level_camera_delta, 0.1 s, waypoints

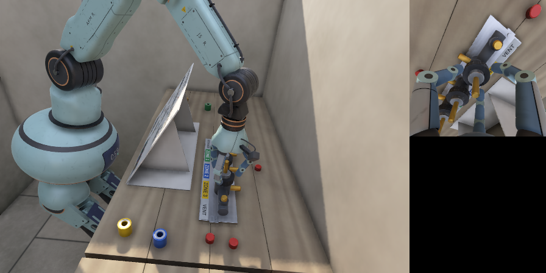R 92 436 516, 0 100 0, -100 0 -3, 61, tips 0 -38 146, 34 17 146, -31 24 147. Base. Camera 521, 4 53 85, 100 -8 0

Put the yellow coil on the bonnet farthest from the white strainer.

R483487457500469500501t500500500i500502500m497497500 B500500500
